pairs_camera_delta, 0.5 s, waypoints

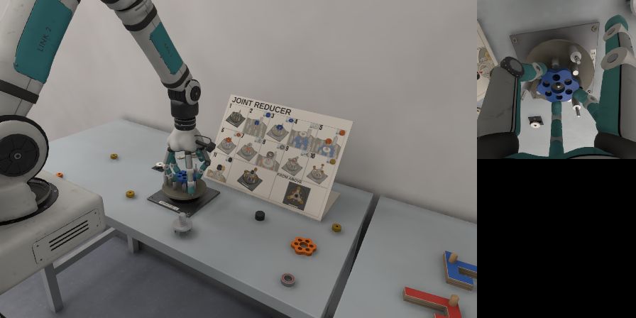R -157 44 1001, -5 90 44, -100 -6 1, 56, tips 0 -36 147, 95 -31 143, 21 29 146, -21 30 146, -100 -33 140. Base. Camera 565, 5 -90 -43

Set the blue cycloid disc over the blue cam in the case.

position x=-1 y=+0 z=+1 grip=+10 thumb thumb_x=+0 thumb_y=-4 thumb_z=-1 index index_x=+0 index_y=+0 index_z=+0 middle middle_x=+4 middle_y=+5 middle_z=+0 ring ring_x=-3 ring_y=+5 ring_z=+0 little little_x=+0 little_y=+0 little_z=+1 | base forward=+0 left=+0 turn_left=+0.0
